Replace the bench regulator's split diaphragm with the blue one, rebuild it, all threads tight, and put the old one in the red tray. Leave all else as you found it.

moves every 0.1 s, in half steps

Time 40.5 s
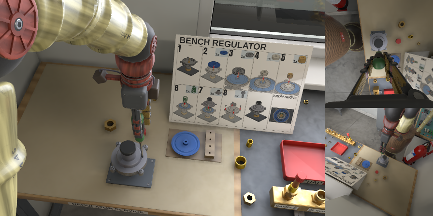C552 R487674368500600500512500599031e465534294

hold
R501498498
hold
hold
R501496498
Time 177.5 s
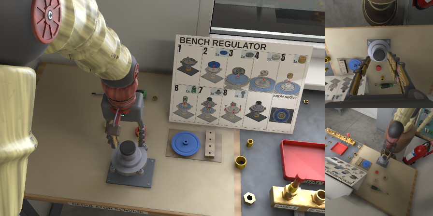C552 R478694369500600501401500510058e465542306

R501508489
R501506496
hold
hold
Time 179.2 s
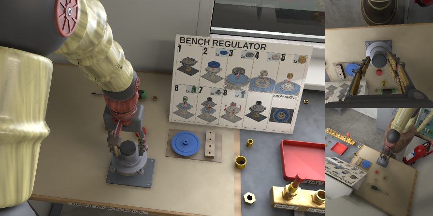C552 R477704369500600500401500512058e467547313

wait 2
R501496498500500500460
R501498498500500500460
R501498498500500500460
hold
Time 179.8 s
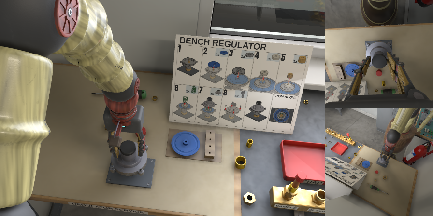C552 R477705369500600500401500512052e467547314

R500498500500500500460
R500498500500500500460
R499498498500500500490
R501498498500500500490
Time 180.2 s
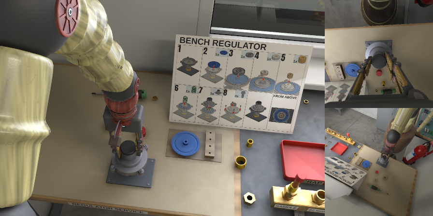C552 R477705369500600500401500512043e467547314

R501498498500500500490
hold
hold
hold
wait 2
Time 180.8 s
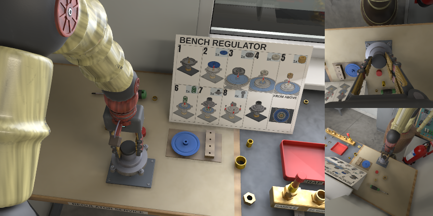C552 R477705369500600500401500512043e467547314

R501494498
R501492498
R499488498
R499488498
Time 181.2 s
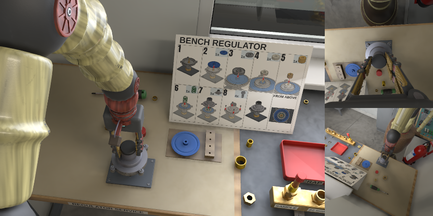C552 R477704369500600500401500512043e466547313

hold
R502494499
R502494499
hold
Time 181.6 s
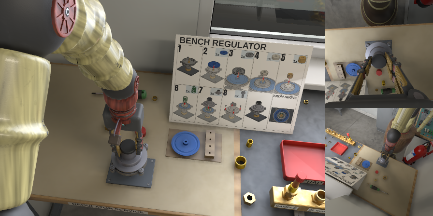C552 R477703369500600500401500512043e466546313

hold
hold
R501476498
R501454498
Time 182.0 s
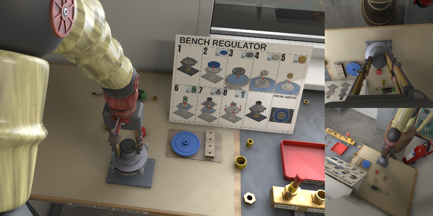C552 R477700369500600500401500512043e466546312

R499430498
R499420496
R503424497
R509438502
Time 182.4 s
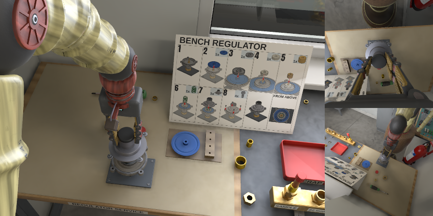C552 R478686369500600500401500512043e464539301

R523462508500498500500
R538484514
R558506518500498500500
R574520524500496500500
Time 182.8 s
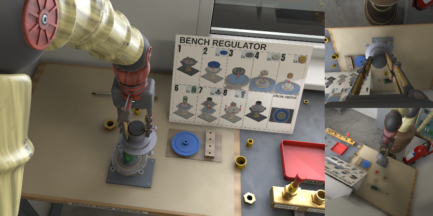C552 R486684373500600500401500510043e466539302

R591528531
R600532533501496498500
R604532534501496498500
R604532534501494498500
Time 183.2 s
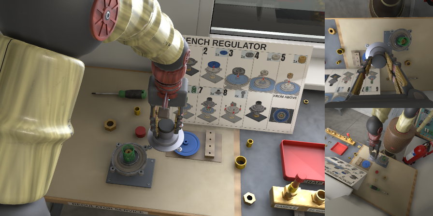C552 R506692380499600500400499507043e476545313

R604532536501494498500
R604532536
R604532536501496498500
R600532535501496498500
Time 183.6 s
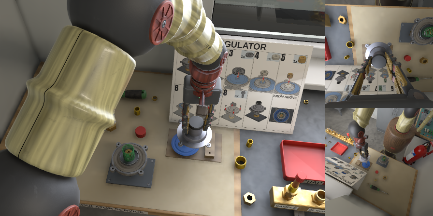C552 R528699388499600500400499504043e489554323

R586540531501496498500
R570550525501496498500
R546558515
R528560509
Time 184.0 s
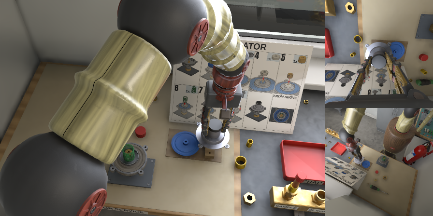C552 R541711393499600499400499502043e500565331

R509558503
R500550500
R496534499
R498520499
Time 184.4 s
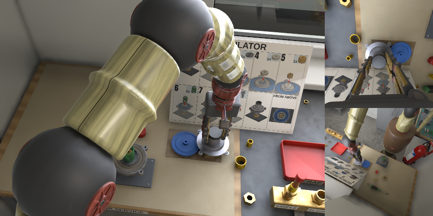C552 R542721393500600500400500502043e503572335

R498506499
hold
R498496499
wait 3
R495496497
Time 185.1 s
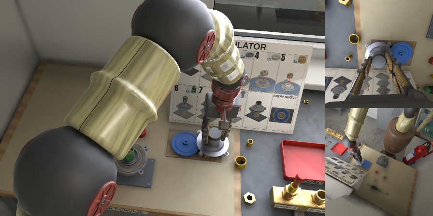C552 R542722393500600500400500502043e504573336

hold
hold
R498496499
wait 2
R498498499
R498500499
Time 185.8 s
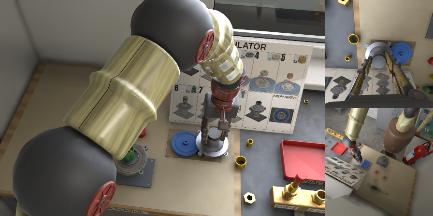C552 R541722393500600500400500502043e503573336

R498502499
R498496499
hold
hold
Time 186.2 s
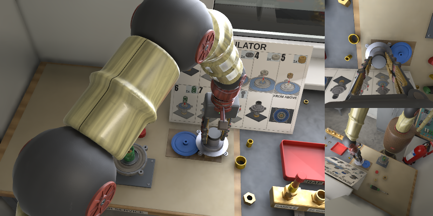C552 R541722393500600500400500502043e503573336

hold
hold
hold
R498496499500500500515
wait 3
R499494498
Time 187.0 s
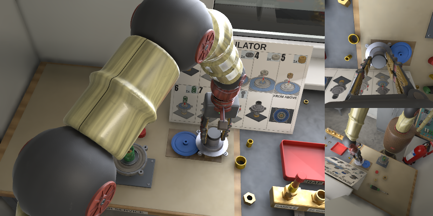C552 R541722393500600500400500502051e503573336

hold
hold
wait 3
R497478497
R497456497
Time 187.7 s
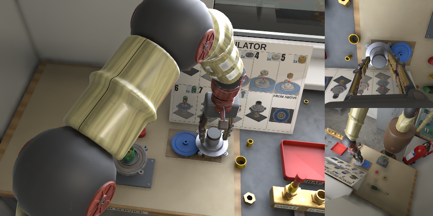C552 R541721393500600500400500502058e503572335

R498434499
R493430496500500500488
R481440493
R464454486
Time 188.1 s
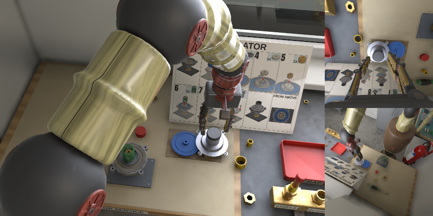C552 R540708392500600500400500502058e499564330

R444468479500502500500
R427478472500504500500
R408482465500504500500
R399480461500504500500
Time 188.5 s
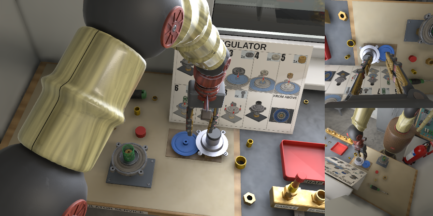C552 R526703387500600500400500504046e490557325

R394476460500504500500
R394478459499506502500
R394478460499506502500
R394480460499504502500
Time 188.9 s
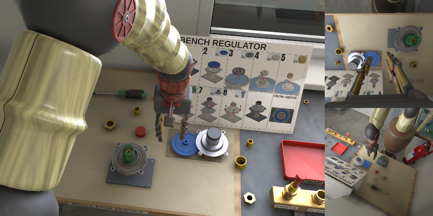C552 R505699379501600500400501507046e478549317

R399480461499504502500
R406482463499504502500
R420484470501504502500
R432486474501504502500
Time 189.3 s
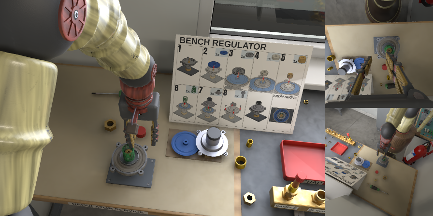C552 R486696372501600500401501510046e469544309

R450494479
R464500486499502502500
R481508491
R493510496
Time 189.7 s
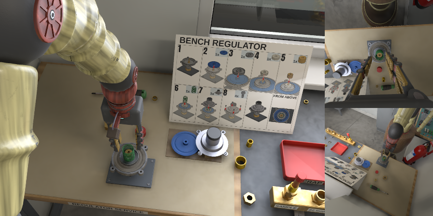C552 R477696369501600500401501512046e465543307

R499508496
hold
hold
hold
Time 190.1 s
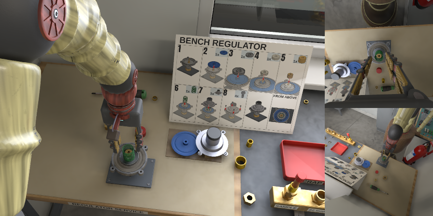C552 R477697369500600500401500512046e465543308

hold
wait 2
R502498499
R504498499
hold
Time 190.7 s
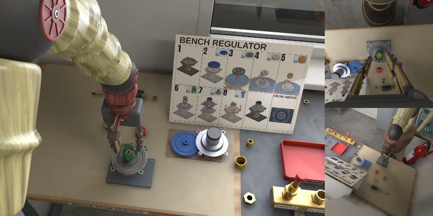C552 R478698369500600500401500512046e466543308

hold
hold
R500508500
R500520500
R500528500
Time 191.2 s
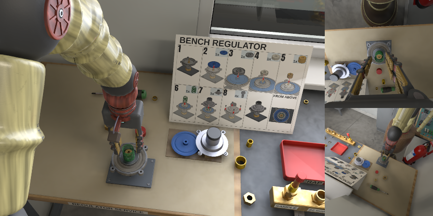C552 R477701369500600500401500512046e466545310

R502526501
R502520499
R501512498
hold
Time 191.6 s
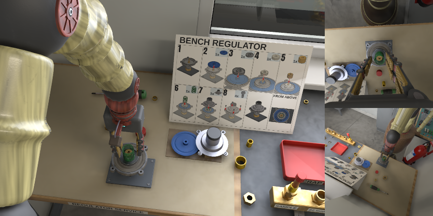C552 R478705369500600500401500512046e467547314

hold
R499498498500500500483
hold
hold
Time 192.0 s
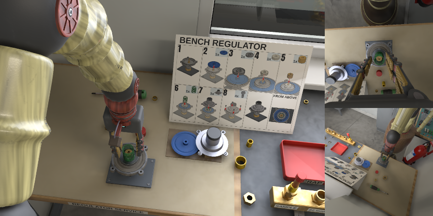C552 R477705369500600500401500512046e467547314

R501498498
hold
hold
hold
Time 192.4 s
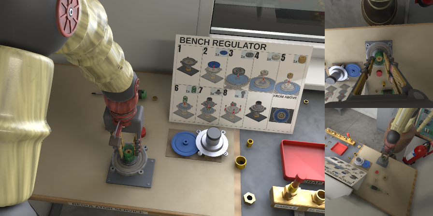C552 R477705369500600500401500512032e467547314

hold
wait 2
R501478498
R501458498
R499440498
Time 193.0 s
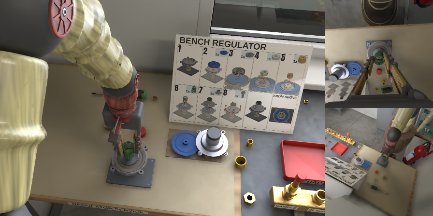C552 R478700369500600500401500512032e466545311

R498440499
R492452502
R483476505
R470502513
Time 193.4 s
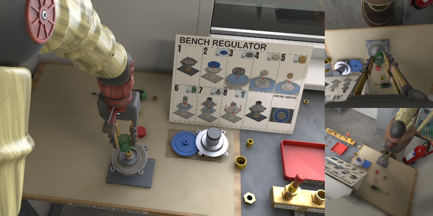C552 R475692370500600500401500512032e464541305

R458522519
R442540523
R431552529
R424558531
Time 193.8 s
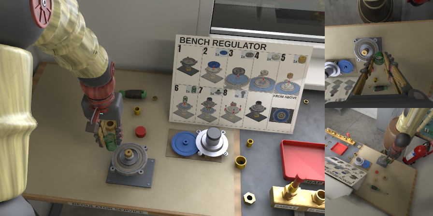C552 R463702376501600499401501512032e460546314

R420562532
R422562532
R428562530
R444558523
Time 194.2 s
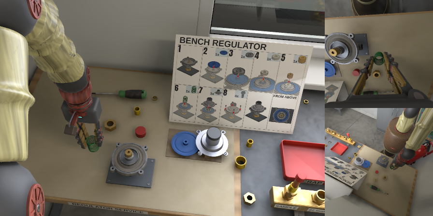C552 R447715383501600499401501512032e453555327

R463556515
R479550508
R490542503
R496530501
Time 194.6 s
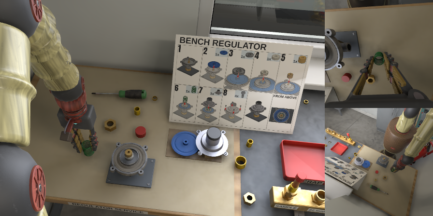C552 R443725384501600499401501512032e449563335

R499520498
R502508499
hold
hold
